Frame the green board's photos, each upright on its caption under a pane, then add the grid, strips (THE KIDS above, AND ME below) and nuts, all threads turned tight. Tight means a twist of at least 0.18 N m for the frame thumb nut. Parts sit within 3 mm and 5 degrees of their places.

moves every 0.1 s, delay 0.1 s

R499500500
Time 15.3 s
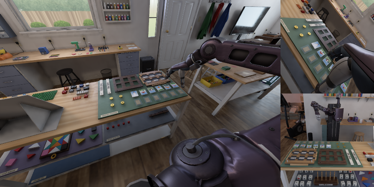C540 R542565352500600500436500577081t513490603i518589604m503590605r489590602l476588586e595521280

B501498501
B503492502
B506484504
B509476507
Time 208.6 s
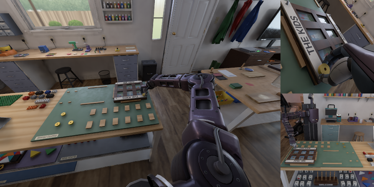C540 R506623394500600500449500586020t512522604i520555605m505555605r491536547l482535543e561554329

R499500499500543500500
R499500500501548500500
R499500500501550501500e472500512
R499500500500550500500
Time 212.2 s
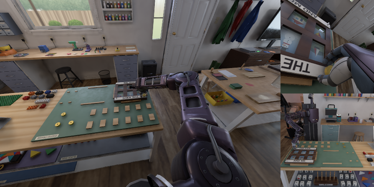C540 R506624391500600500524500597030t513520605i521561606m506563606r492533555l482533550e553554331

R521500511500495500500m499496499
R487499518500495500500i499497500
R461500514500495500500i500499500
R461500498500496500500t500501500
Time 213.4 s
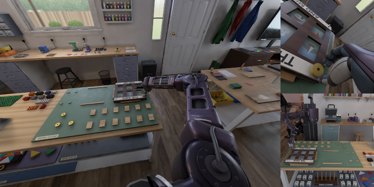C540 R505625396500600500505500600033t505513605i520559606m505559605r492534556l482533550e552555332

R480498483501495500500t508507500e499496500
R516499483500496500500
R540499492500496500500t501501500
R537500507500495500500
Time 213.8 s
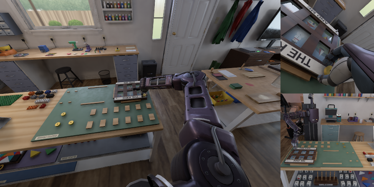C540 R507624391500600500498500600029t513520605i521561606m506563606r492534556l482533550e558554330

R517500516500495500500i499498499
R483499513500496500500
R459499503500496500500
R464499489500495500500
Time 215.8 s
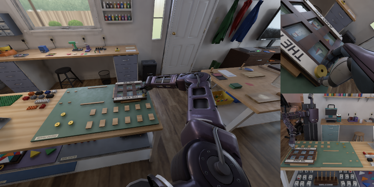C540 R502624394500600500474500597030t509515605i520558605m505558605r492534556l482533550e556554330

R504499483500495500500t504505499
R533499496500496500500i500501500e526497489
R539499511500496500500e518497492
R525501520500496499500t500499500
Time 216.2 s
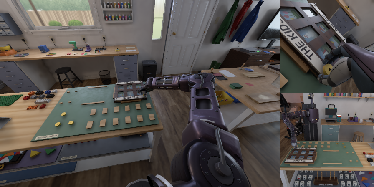C540 R509624392500600500468500595030t513520604i521563606m506562606r492534556l482533550e563553328

R497500515500495500500
R467499500500495500500
R462499484501496500500
R477499476501495500500t504503500
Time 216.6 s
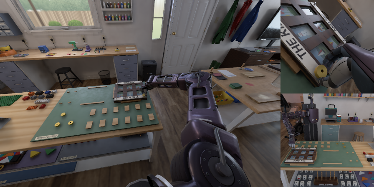C540 R502624393500600500462500593032t510515604i520559605m505559605r492534556l482533550e557554330

R506499483500495500500
R533499501500496500500
R537500515500496500500
R522501523500496500500
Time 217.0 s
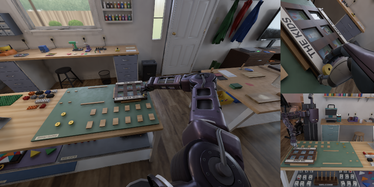C540 R510624393500600501456499590030t513519604i521563606m506561606r492534556l482533550e564554327

R494500514500495500500e484499509
R466498496500495500500e480496510
R463499480500495499500e489496505
R481499474500495500500e505499497
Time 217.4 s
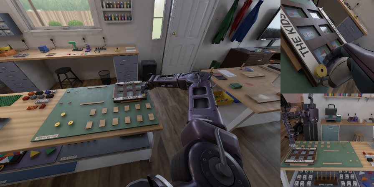C540 R502624393500600500450500587032t510515604i520559605m505559605r492534556l482533550e558553330

R508499484500496500500t504505500e517500492
R533499504500496501500t501501500e519501492
R534500520500495500500
R518501525500496499500
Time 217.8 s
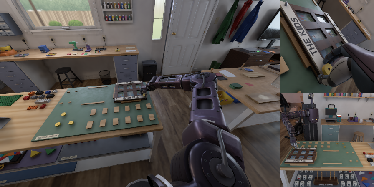C540 R510624393500600500445500583031t513519604i521564606m506562606r492534556l482533550e563553328

R491500514500496500500
R468499492501495500500
R467499475501495500500
R484499471500495500500
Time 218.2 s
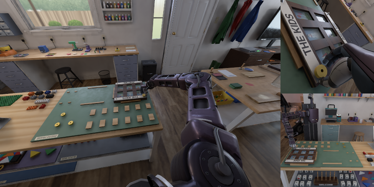C540 R502625392500600500439500579032t510515605i520559605m505559605r492534556l482533550e558554329

R509499485500496500500t504505500
R531500508500496500500t501502500
R531499524500495500500
R515500528500495500500
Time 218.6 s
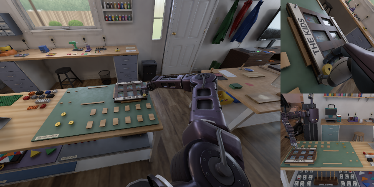C540 R510624394500600500434500575030t513520604i521563606m506561606r492534556l482533550e563555328

R490500512500495500500
R469500488500496500500
R470499471500496500500
R488498469500495500500
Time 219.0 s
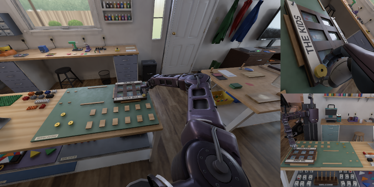C540 R502625392500600500430500571031t509515605i520559605m505559605r492534556l482533550e559555329

R511499486501495500500t504505500
R530500513500496500500t501501500
R527500529500496500500
R510501529500495500500
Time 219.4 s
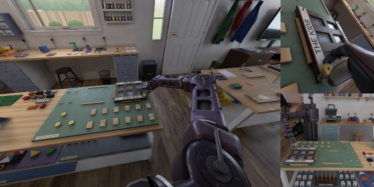C540 R510625394500600500425500566030t513520605i521563606m506561606r492534556l482533550e562556328

R491500514500495500500
R480499495500495500500
R484498484500496500500
R496498484500496500500
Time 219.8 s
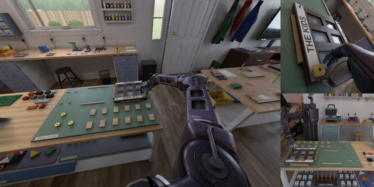C540 R505625395500600500421500561029t508517604i520559605m505559605r492534556l482533550e558558330

R502499488500496500500
R502499494t506504500e504497498
Rt502502500
Rt500501500
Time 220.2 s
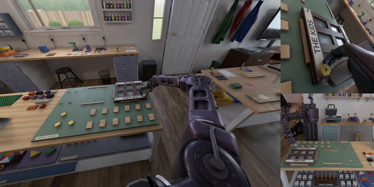C540 R506625393500600500419500558027t514520605i520559605m505559605r492534556l482533550e560557329

Rt499500500
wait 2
Rt500505500i500495500m500495500
hold
Rt500503500i500494500m500495500
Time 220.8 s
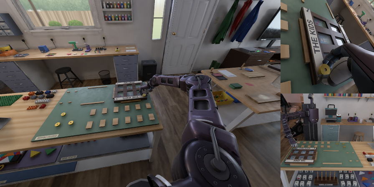C540 R506625393500600500419500558023t513521605i520556606m505556605r492534556l482533550e559557329

Rt500500499i500494500m500500499
Rt500507498i499497499m500497499
Rt501520494i498493497m500492497r500500498l500500499
Rt502525492i498491496m499489496l501500498
Ri499490497r500500497
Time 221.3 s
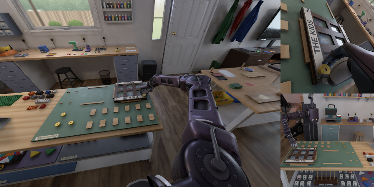C540 R506625393500600500419500558019t513523604i520554605m505556605r492534554l482533549e559557329

R500499499500506500500l501500498
R501499500500518500500t502523492i498489497m500489496r500500498l500500498
R502500500500529500500t502524491i498489496m500488495r500500498l500500498
R501500499500534500500t502525491i498488496m500487495r500500498l500500498e503493499
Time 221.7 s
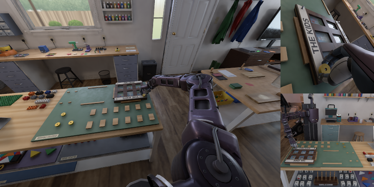C540 R506625393500600500432500573019t513523604i520554605m505556605r492534552l482533546e560554329

R501500499500536500500t502528489i498486495m500486494r500500498
R501499499501533500500t503529487m499485493r500500498l500501498
R501499500501522500500i497486494m499484493r500500498
Rr500501498
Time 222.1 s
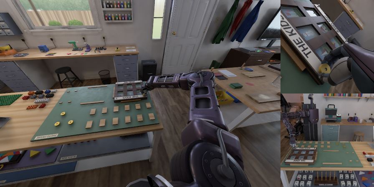C540 R506624393500600500467500594018t513524604i521553605m505556605r492534549l482534544e560552329

Ri497486495l500501499
hold
hold
R501499499500513500500t504529488r499501499
R501499499500530500500
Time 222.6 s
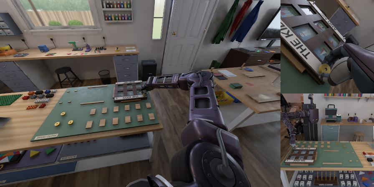C540 R506624393500600500473500596018t513524604i521554605m505556605r492535548l482535543e559553329

R500499499500542500500
R500499499500546500500
R501499499500534500500
R501499498500517500500
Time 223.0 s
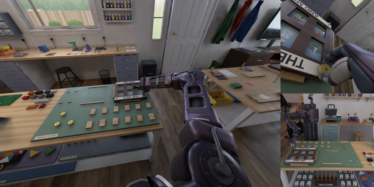C540 R506624393500600500526500596018t511524604i521553605m505556605r491535548l482535543e551553332

R501499498500505500500
Rt507529488r500501499l500500499
hold
R501499498500503500500t508529487
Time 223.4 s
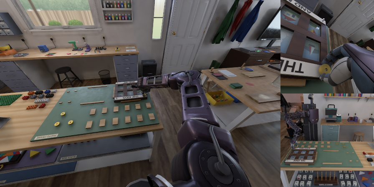C540 R506624393500600501530499595018t510524604i521553605m505556605r491536547l482535543e550554332

R501499498500514500500
R501499498500524500500
R501499498499530500500
R501499498499527500500e476498505
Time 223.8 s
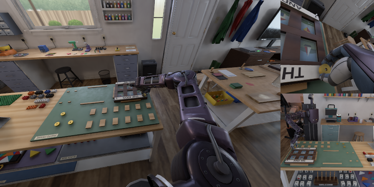C540 R506624393500600501554500584018t510524604i521553605m505557605r491536547l481535542e544555334

R501499497500517500500t509529487m499483492
hold
R501499497500502500500
Rt512529487i496485494
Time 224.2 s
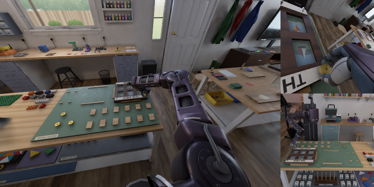C540 R506625393500600501566499575017t509525604i522553605m505556605r491536547l481535542e540555335

hold
R501499498499510500500e488496502
R501499498499523500500e473493504
R501499498500524500500t513529487
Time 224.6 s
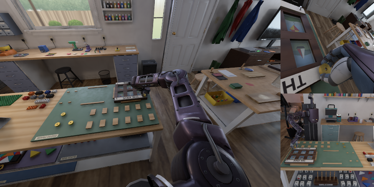C540 R506625393500600500575500566017t510524604i522553605m505556605r491536547l481535542e535553335

R500499498500514500500
hold
hold
Rt512527489m500485493
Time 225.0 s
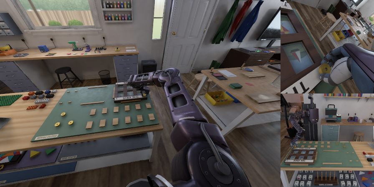C540 R506625393500600500583500556018t510524604i522553605m505556605r491536547l481535542e532553336

Rt506513497i497494498m500493498
Rt500499500i500501500m499500500
Rt500498500i500503500m499502500
Rt501496500i500504500m500504500
Rt502489500i500512500m501511500r500500501l500500502
R500499498t502489500i500512500m501509500r500498505l500499502
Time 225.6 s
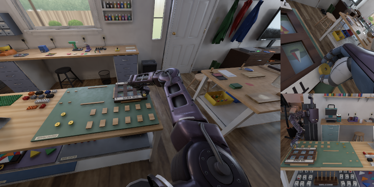C540 R506625393500600500583500556025t510521604i522557605m505560605r491536547l481535542e532553336

Rt502493500i498508500m500504500r500499504l501498505
Rt501498500i498502500r500498506l500499503
Ri498499500m500499500l501498503
Rl501499502
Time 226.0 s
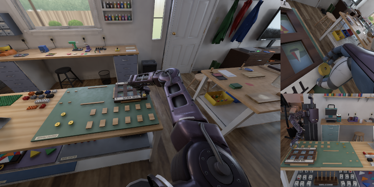C540 R506625393500600500583500556042t512512604i521567605m505566605r491534553l482533547e532553336

R500491499r500500502l501499502
R499481498
R489478494500494500500e502482499
R476483487500487500500l500501501e499482499
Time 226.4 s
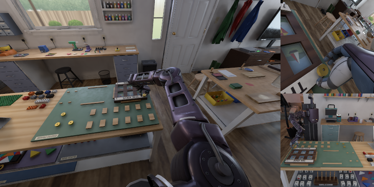C540 R506621393500600500583500556041t512512604i520566605m505566605r491534555l482532549e533550336

R462490480500480500500e496486499
R454495476500476500500e492492500
R449498474500474500500e488495500
R448500473500473500500e485496500
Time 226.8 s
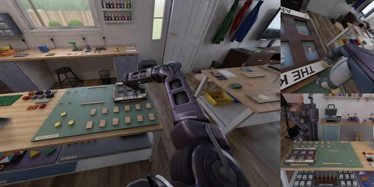C540 R491617385500600500564500577041t512512604i520566605m505566605r491534555l482533550e529546336

R448500473500473500500e482497500
R449499473500473500500e481495499
R449499473500473500500
R449499473500473501500
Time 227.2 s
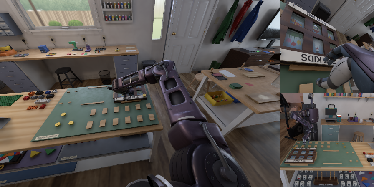C540 R471617375501600500532499595041t512512604i520566605m505566605r491534555l482533550e522544335

R448499473500472501500
R448499473500473500500e474498496
R449500473500473500500
R449500473500473500500
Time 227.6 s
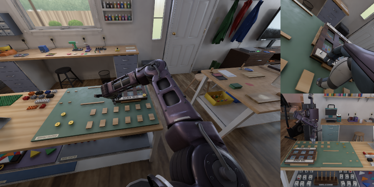C540 R451617364501600501495499600041t512512604i520566605m505566605r491534555l482533550e512544334

R449500473500473501500
R449499473500473501500e471501492
R448499473500473500500
R448498473500473500500
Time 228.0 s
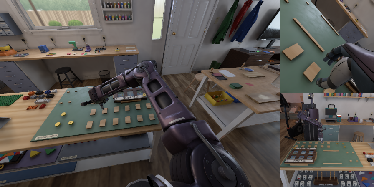C540 R431617354500600500459500591041t512512604i520566605m505566605r491534555l482533550e501544330

R448499473500473500500
R449499473500472501500
R449499474500473501500e468510484
R449500474500473501500e466513481
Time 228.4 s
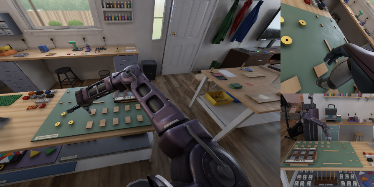C540 R410617343500600500428500569041t512512604i520566605m505566605r491534555l482533550e489548325

R450503474500474500500e465518477
R454509476500475500500e466527474
R466516482500482501500
R480523489500489501500
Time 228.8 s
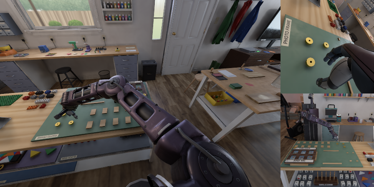C540 R392620334501600500409500541041t512512604i520566605m505566605r491534555l482533550e476558315

R492519495
hold
R500501499
hold
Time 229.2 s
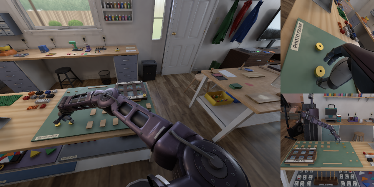C540 R388626332500600500406500535041t512512604i520566605m505566605r491534555l482533550e473563312

hold
R498505501
R497510502500499500500
R498516501
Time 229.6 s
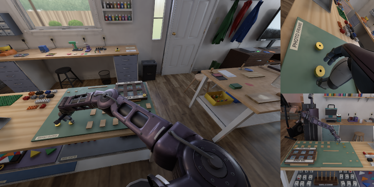C540 R387628333500600500406500535041t512512604i520566605m505566605r491534555l482533550e472565311

R499517500e496519491
R500512500e498514494
Re499507497
hold
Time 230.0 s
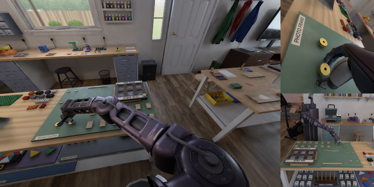C540 R387632333500600500406500534041t512512604i520566605m505566605r491534555l482533550e471570308

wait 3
Rt501505500i500495500m500495500
hold
Rt500505500i500495500m500495500
Rt500504500i500494500m500495500
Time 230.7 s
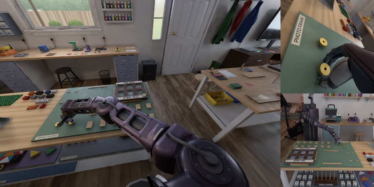C540 R387632333500600500406500534033t513516604i520562605m505562605r491534555l482533550e471570308

Rt500504500i500494500m500495500
Rt500504500i500494500m500495500
Rt500504500i500494500m500495500
Rt500504500i500494500m500495500
